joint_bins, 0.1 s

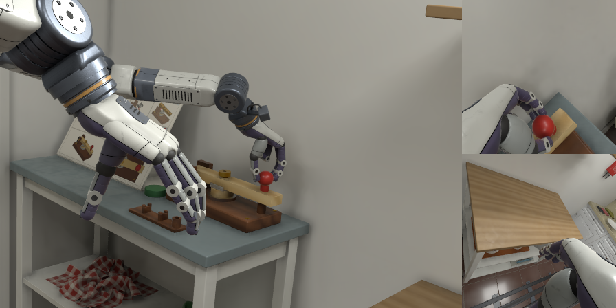R joints -31 118 30 128 -109 52 -113, 489 -282 1161, 0 0 -100, 100 0 0, 96, tips 15 -12 123, 21 106 124, 4 106 125, -13 107 122, -28 104 102. L joints 60 49 -56 65 42 -63 48, 695 480 1003, 0 0 -100, -85 -53 0, 31, tips 15 -22 124, 24 -69 125, 6 -68 125, -10 -43 56, -22 -42 50. Torso joints 811. Base. Camera 562 -963 1409, 3 97 -24, 100 -1 8

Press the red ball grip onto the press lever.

128 128 128 128 128 128 128 255 128 128 128 128 128 128 128 128 128 128 128 128 128 128 128 128 128 128 128 128 128 128 42 128 128 128 128 128 128 128 128 128 128 128 128 128 128 128 128 128 128 128
